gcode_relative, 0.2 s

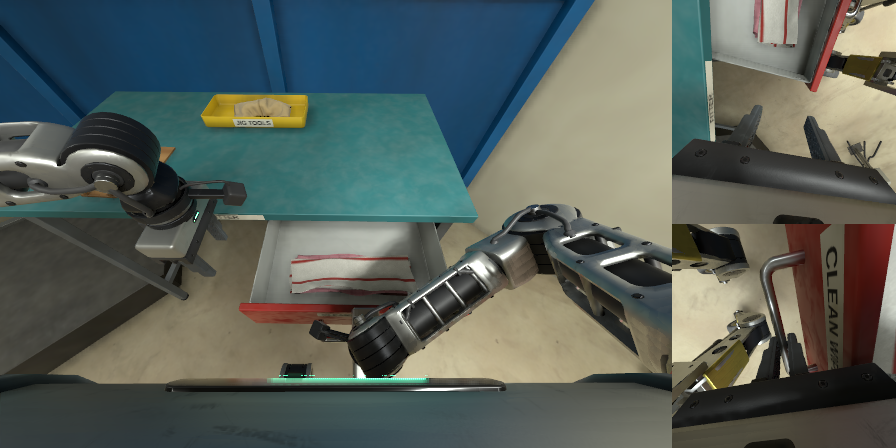R 185 -53 756, 18 0 -98, 98 -1 18, 12. L 297 214 948, 2 0 -100, -100 1 -2, 59. Base. Head 0 55. Camera 112 0 1297, 57 0 -82, 0 -100 0

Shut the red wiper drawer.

T1 G91 G1 X13.0 Y-0.2 Z0.0 A0.0 B0.0 C0.0 S0.0
